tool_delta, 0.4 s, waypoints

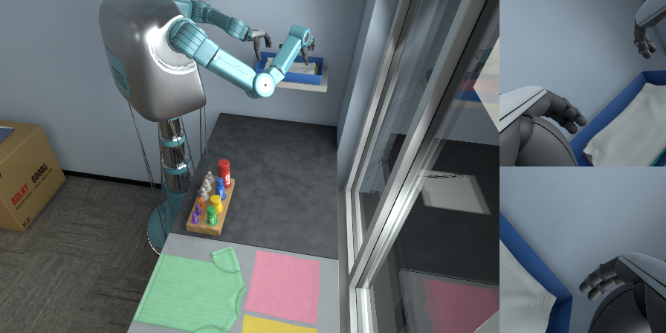R 285 708 1525, 32 92 22, 26 -31 91, 78, tips 15 0 125, 21 93 125, 4 93 125. L 81 709 1558, 34 93 15, -49 31 -82, 78, tips 15 -1 125, 21 -93 126, 4 -94 125. Base. Camera 1193, 1 68 73, 100 -2 0

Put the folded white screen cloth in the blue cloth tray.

R500495487501500500502t500499500i500501500m500501500 L502506488500500500502t500501500i500499500m500499500 B500500500
